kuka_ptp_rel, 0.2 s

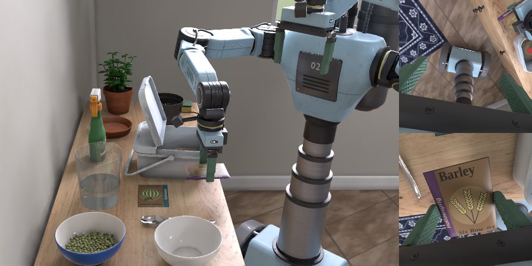R joints 94 19 -103 76 -83 80 -83, 523 -87 95, 0 0 -100, -65 -76 0, 81. L joints 131 21 -100 81 127 -101 61, 422 86 406, 0 0 -100, 0 -100 0, 110. Torso joints 239. Camera 1393 537 678, -73 -55 -41, -62 78 6

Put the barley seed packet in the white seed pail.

R: PTP_REL {A1 3.66, A2 5.63, A3 1.14, A4 6.65, A5 1.57, A6 2.90, A7 3.28}
R: GRIP(77.7)
